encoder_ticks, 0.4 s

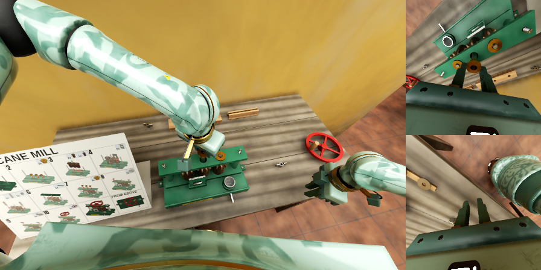R joints 29 80 -63 120 82 -66 -8, 301 -358 58, 4 13 -99, -93 36 1, 19. L joints 109 15 -115 122 100 -75 100, 353 16 211, 15 -8 -98, 49 87 0, 31. Torso joints 376. Base. Camera 125 4 621, 57 4 -82, 6 -100 0
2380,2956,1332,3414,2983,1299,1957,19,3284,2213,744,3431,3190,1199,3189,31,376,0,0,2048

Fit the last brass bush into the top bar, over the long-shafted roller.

2380,2956,1332,3414,2983,1299,1957,19,3260,2207,730,3424,3155,1206,3198,22,376,0,0,2048
